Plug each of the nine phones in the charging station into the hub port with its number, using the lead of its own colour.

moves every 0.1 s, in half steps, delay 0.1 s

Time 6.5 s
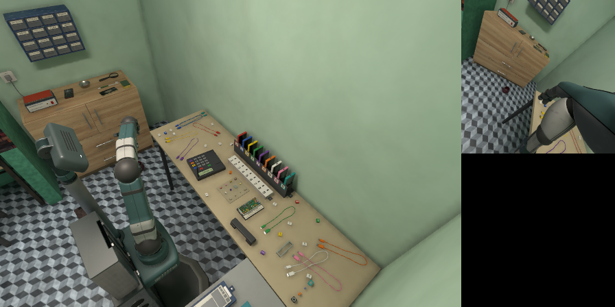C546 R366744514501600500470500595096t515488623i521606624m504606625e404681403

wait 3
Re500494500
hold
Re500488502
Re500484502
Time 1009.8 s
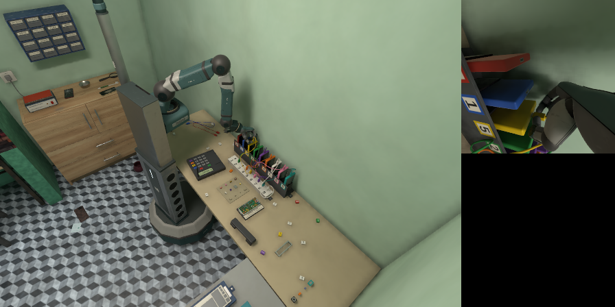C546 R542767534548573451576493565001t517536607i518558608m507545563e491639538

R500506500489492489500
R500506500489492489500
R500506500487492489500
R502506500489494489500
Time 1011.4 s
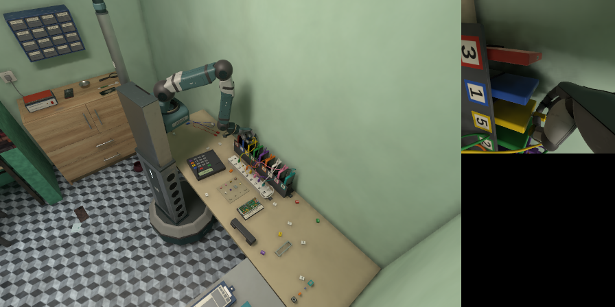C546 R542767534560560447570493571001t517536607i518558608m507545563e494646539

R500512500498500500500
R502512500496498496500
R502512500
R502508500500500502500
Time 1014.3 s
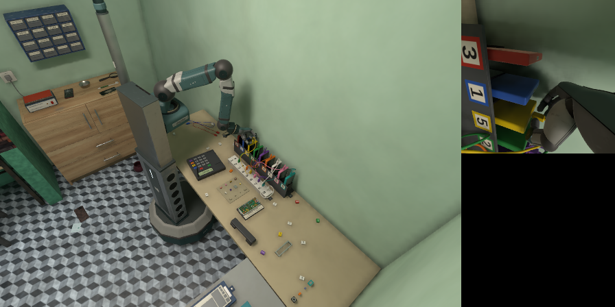C546 R542767534560560447569494572008t518530607i518564608m507543574e493645539

R489474509500498500500
R491474507
R490482505
hold
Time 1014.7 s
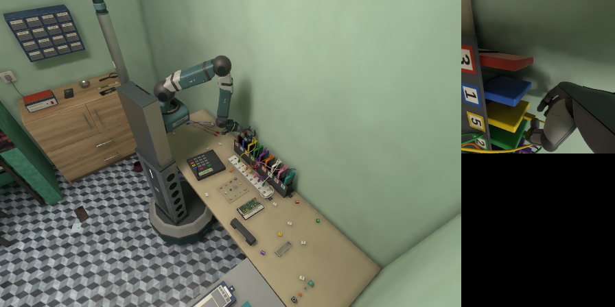C546 R539762535561560448569494573008t518530607i518564608m507543574e491641540

R498498500500500500500
hold
hold
R491470509500498502500t500498500i500502500
R479440514499496508500
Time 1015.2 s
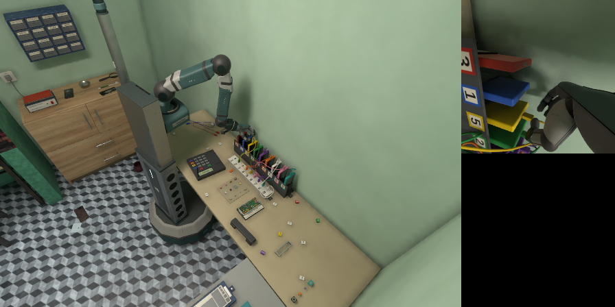C546 R539761536561560448568494573008t518530607i518564608m507543574e491640540

R456428503499498524500
R435428491500502540500
R421442496503504548500
R417464515509506547500
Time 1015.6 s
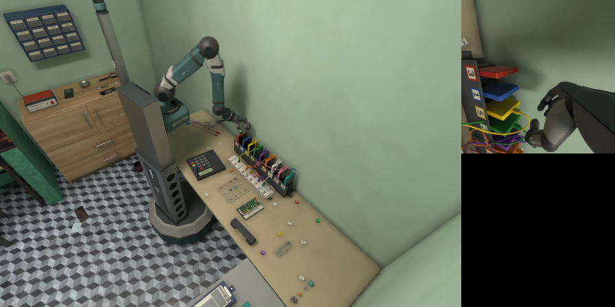C546 R527746537547571448568508573011t518528607i518566608m507543574e476619541

R431498549513504533500
R448526580518500516500
R458540595521498510500
R460542599523498508500
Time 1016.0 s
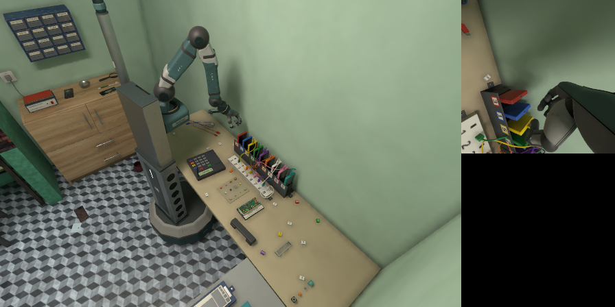C546 R513747549531584457566513574011t518528607i518566608m507543574e465609545

R458542599523498506500
R456542599523496506500
R456542599523496506500
R452544600523496508500
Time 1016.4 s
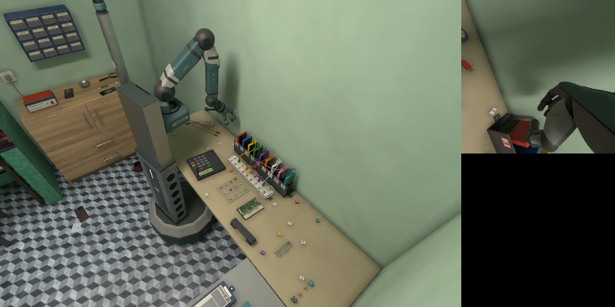C546 R503758573528592473564503577011t518528607i518566608m507543574e472618562

R442544595523496508500
R435544587523498510500
R432544584521498512500
R430544584521496512500
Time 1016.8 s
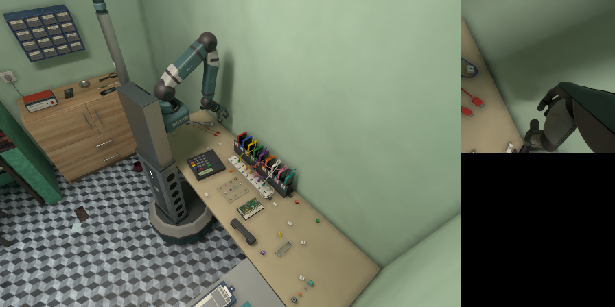C546 R492766589522597487563496578011t518528607i518566608m507543574e473626574

R428544584520496514500
R428544582518496516500
R426544578518496516500
R423544574518496518500
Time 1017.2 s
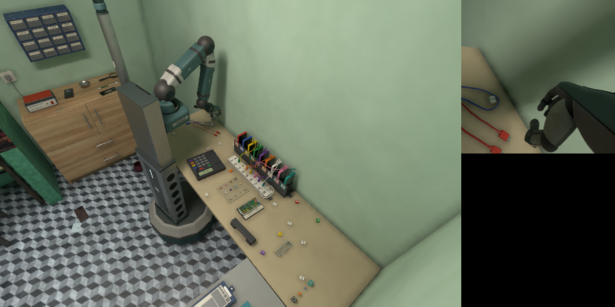C546 R477776607512599501561492578011t518528607i518566608m507543574e468637591

R416544565514496519500
R409544556514496521500
R407542550512496521500
R404542546510496521500
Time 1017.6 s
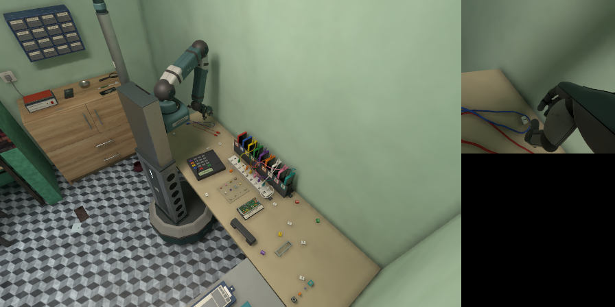C546 R459786621498599512561492579011t518528607i518566608m507543574e458649606

R402542544510496521500
R404542544508496521500
R412538541506496521500
R423534536506496517500
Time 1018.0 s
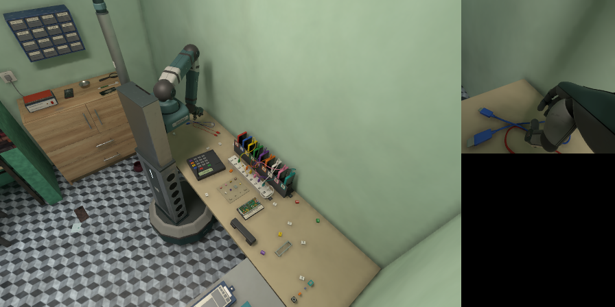C546 R438795631482597518559496581011t518528607i518566608m507543574e443659617

R442526526503498514500
R460516518501500510500
R477508510501500506500
R488502505
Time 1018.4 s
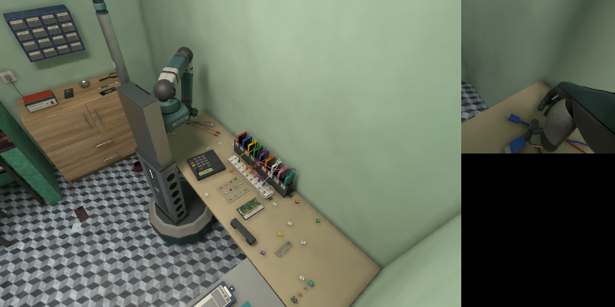C546 R427800637473594520558500581011t518528607i518566608m507543574e432665621

hold
R498500500
hold
hold
R500500500500500500500
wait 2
R492508503509508507500
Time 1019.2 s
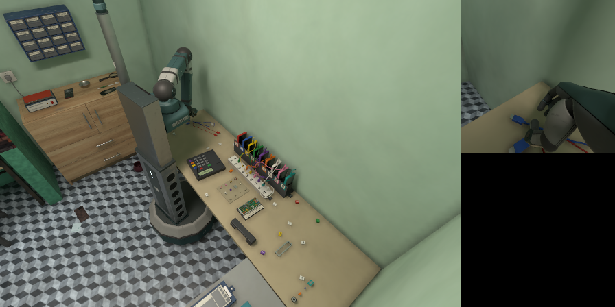C546 R426800637472594520558500581011t518528607i518566608m507543574e430666622

R483516508518518518500
R475524511523522526500
R471526511525522530500
R477524508523518526500
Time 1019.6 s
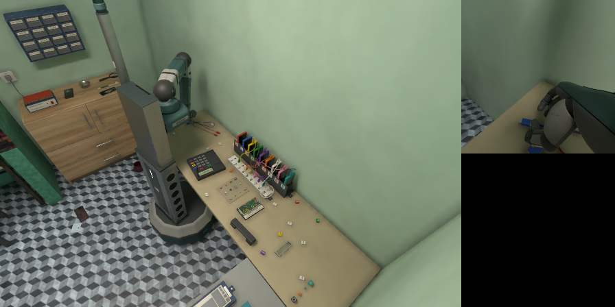C546 R421804640463586536568499573011t518528607i518566608m507543574e428674623

R485524506516512518500
R492524503509506509500
R498522500
R500514500
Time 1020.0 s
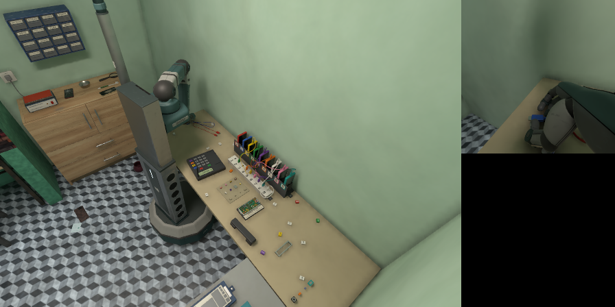C546 R418809641457577548574500567011t518528607i518566608m507543574e425686623

hold
hold
hold
hold
Rt500502499i500498499
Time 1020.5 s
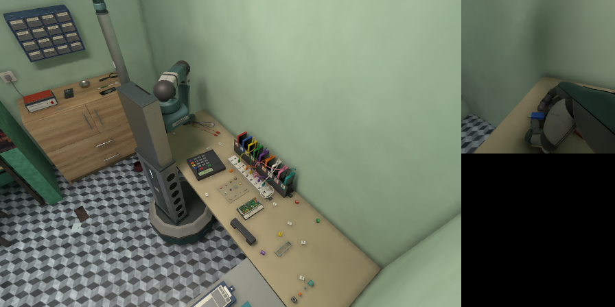C546 R418810641457577548574500567011t518528607i518566608m507543574e425688623

Rt500509496i501491496m500500498
R500502500t500504499i500497499m499500500
Rt501510496i502491496m500500498
Rt500497501i500500501m500500501
Rt500502499i500496499m500500499
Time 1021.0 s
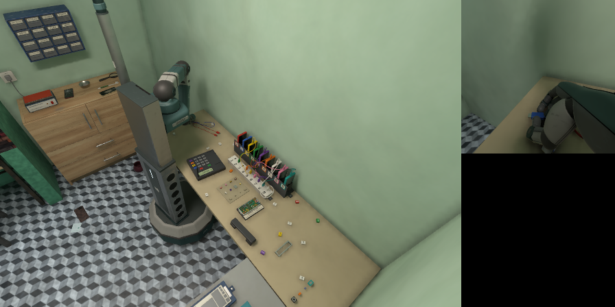C546 R418810641457577548574500567002t518534604i518560606m506543573e425688623

Rt500506498i501493498m500500497
Rt500506498
R500500500502504504500i501494499m500500497
R500500500509508509500t500503499i500496499m500500497
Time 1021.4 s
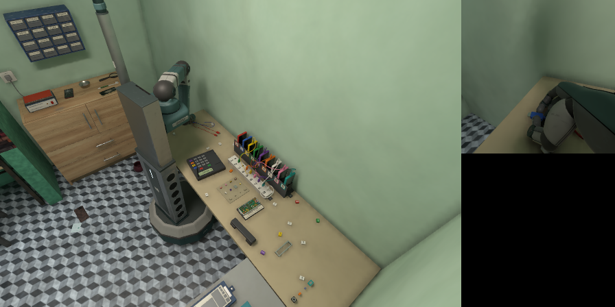C546 R418810641457577548574500567001t518535605i519558606m506543570e425688623

R500502498513508511500t500502499i500497499m500500497
R500502498511508509500i500498499m500500497
R500502498507506507500t500501500i500499500m500500497
Rt499500500m500501498
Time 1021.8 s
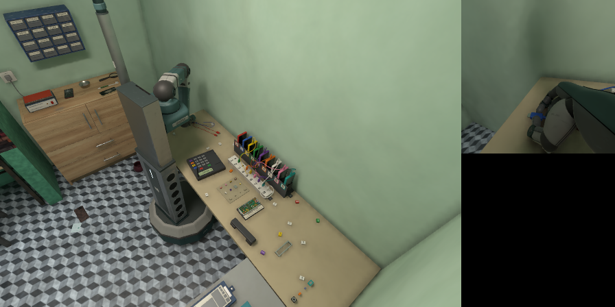C546 R418810641455570555577500563001t518534605i518558607m506543567e425692622

Rt500501500m500501501
R500502500502500500500m500500503
Ri500499500m500500504
Rt499500500m500500503
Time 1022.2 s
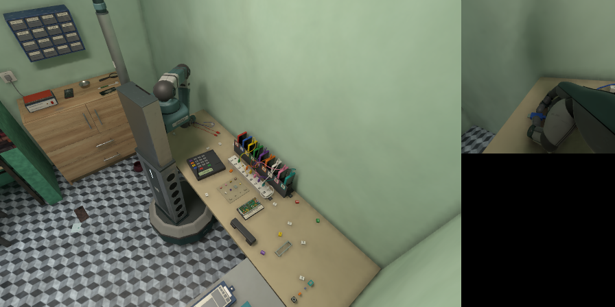C546 R418810642454568557578500562002t518534606i518558607m506544566e425693622

Rm500500503
Rm500500503
hold
Rm500500502
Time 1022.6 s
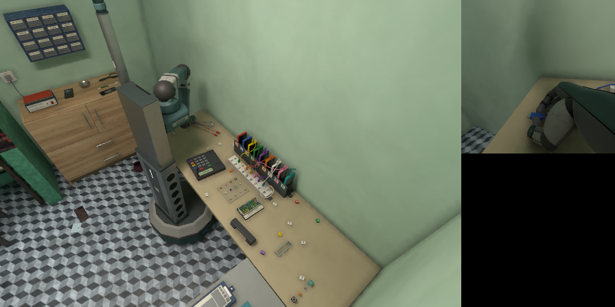C546 R418810641455568557578500562002t518534606i518558607m507543570e425693622

Ri500499500m500500502
R498504502t500499500i500502500m500500502
Rt500498500i500503500m500500502
R498504502t500497501i499504501m500500502
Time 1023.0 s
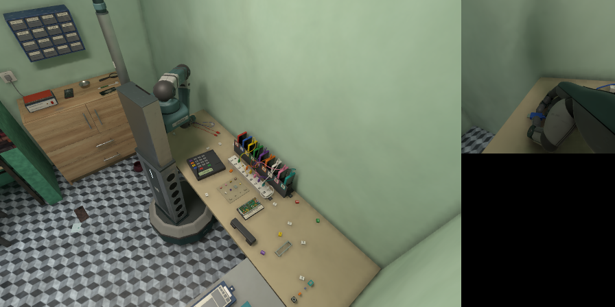C546 R418810642454568557578500562002t518534606i518559607m507543571e425693622

Rm500500503
Ri499503500
Ri499503501m499501503
Rt499498501i499503501m499502503
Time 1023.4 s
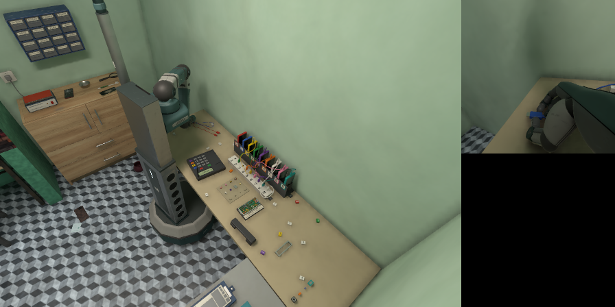C546 R418810642455568557578499563005t518532606i518561607m507542573e425693622

Ri499503501
hold
Rt499499501i499502501m500501501
Rt500502499i500498499m500500499
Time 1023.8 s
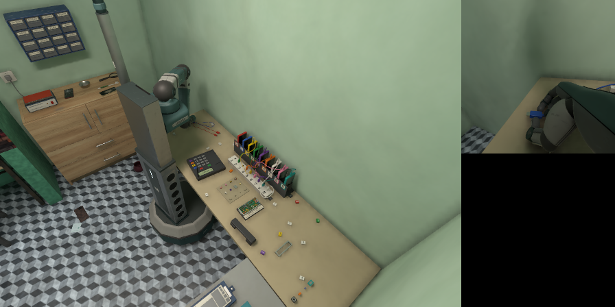C546 R418810642455568557578499563007t518531606i518563607m506544575e425693622

Rt500507497i501493497m500500497
Rt501512495i502489495
R498504500i502490496m500500497
Rt500505498i501494498m501500497
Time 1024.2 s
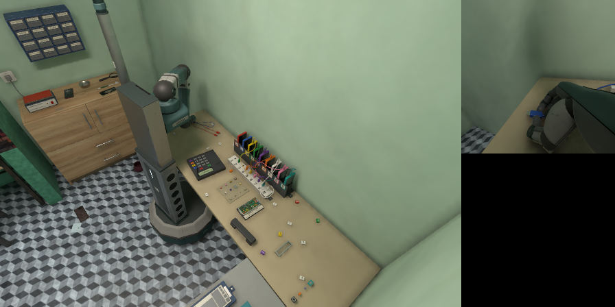C546 R418810642455568557578499563001t518535605i518560606m506544572e425693622

Rm501500497
Rt500504498i501495498m500500497
Rt500503499i500496499m500500497
Rt500502500i500498500m500500497
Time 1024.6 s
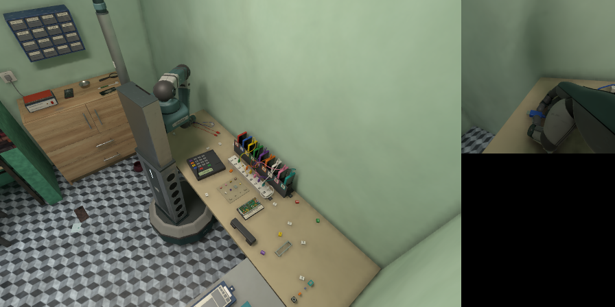C546 R418810642455568557578499563001t518536605i519559606m506544569e425693622

Rt500501500m500500497
hold
Rm501500500
Rt500507497i501492497m500500502
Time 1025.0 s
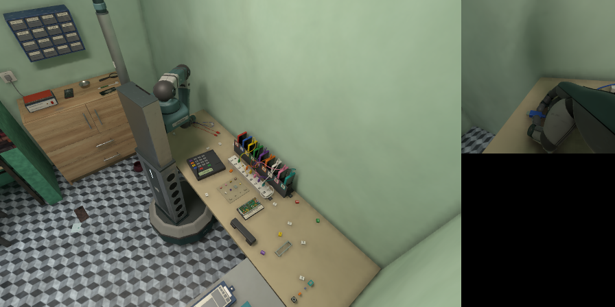C546 R418810642454568557578499563001t518536606i518559607m506544566e425693622

R498502498t501516491i503485492m500500501
R498500498t503523485i505479486m500500499
R500500500m500501497
R500496500m500500497
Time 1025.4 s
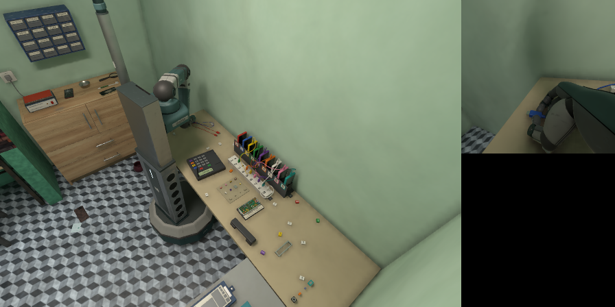C546 R418810642454568557578499563000t519536606i518559607m506544567e425693622

R500490500t501519487i504482489m500500497
R500484500t500515490i503486492m500501498
R500480500t499511493i502490495m500501498
R500484500t499511494
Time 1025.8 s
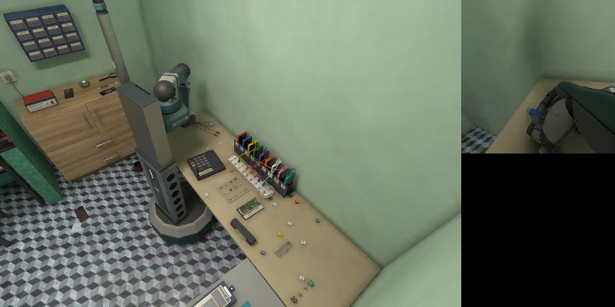C546 R418808642454568557578500563000t520536606i518558607m506545563e425692622

hold
hold
hold
hold
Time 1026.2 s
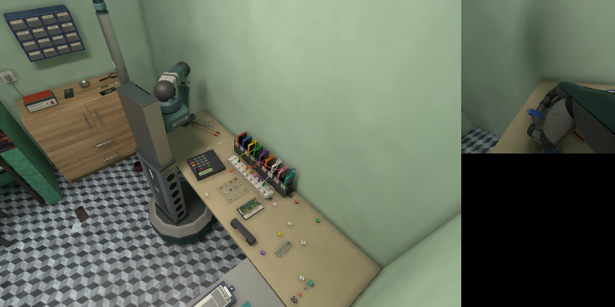C546 R418806642454568557578500562001t519536606i519558607m506545562e425690622

hold
hold
R504492500
R510482497500502500500
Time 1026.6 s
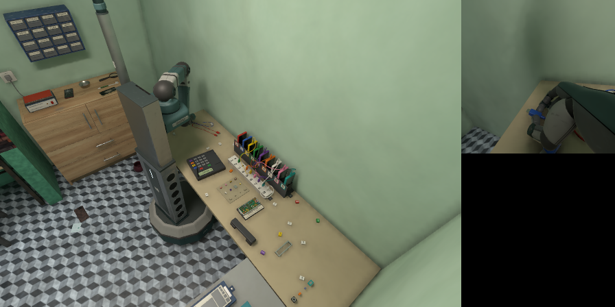C546 R418806642454568557578500562001t519536606i519558607m506545562e425690622

R521468494500506500500
R533452490500510500500
R547438489500514500500
R559430486500518500500t501512493i502489494m500500501
